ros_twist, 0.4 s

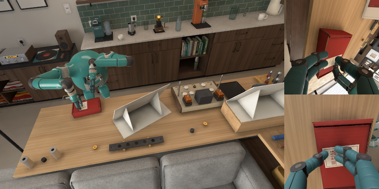R 548 -186 950, 1 4 -100, -98 22 0, 13, tips 0 -16 146, 12 14 146, -12 15 147. L 462 -52 988, 58 -35 -73, 79 4 61, 14, tips 0 16 146, 12 -15 147, -12 -15 147. Base. Camera 1565 -83 1854, -67 29 -68, 45 89 -7

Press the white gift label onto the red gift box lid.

right_twist: {linear: {x: 0.001, y: 0.003, z: -0.014}, angular: {x: 0.00, y: 0.00, z: 0.00}}
right_gripper: {position: 0.013}
right_thumb: {thumb_x: 0.000, thumb_y: 0.000, thumb_z: 0.000}
right_index: {index_x: 0.000, index_y: 0.000, index_z: 0.000}
right_middle: {middle_x: 0.000, middle_y: 0.000, middle_z: 0.000}
left_twist: {linear: {x: 0.000, y: 0.000, z: 0.000}, angular: {x: 0.00, y: 0.00, z: 0.00}}
left_gripper: {position: 0.014}
left_thumb: {thumb_x: 0.000, thumb_y: 0.000, thumb_z: 0.000}
left_index: {index_x: 0.000, index_y: 0.000, index_z: 0.000}
left_middle: {middle_x: 0.000, middle_y: 0.000, middle_z: 0.000}
cmd_vel: {linear: {x: 0.000, y: 0.000}, angular: {z: 0.000}}
